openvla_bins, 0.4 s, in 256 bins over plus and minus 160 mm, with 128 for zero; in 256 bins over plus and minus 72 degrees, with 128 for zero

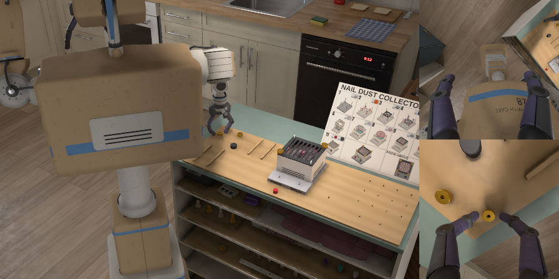R 44 -35 2038, 2 83 55, -96 16 -21, 37, tips 0 -27 146, 0 27 146. L -382 -311 1518, 2 83 56, 97 -14 17, 126, tips 0 75 146, 0 -74 147. Base. Camera 1148, -2 -83 -56

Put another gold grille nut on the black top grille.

128 131 130 128 128 128 55 128 133 128 128 124 128 128 128 128 128 128 128 255 128 128 128 128 128 128 128 128 128
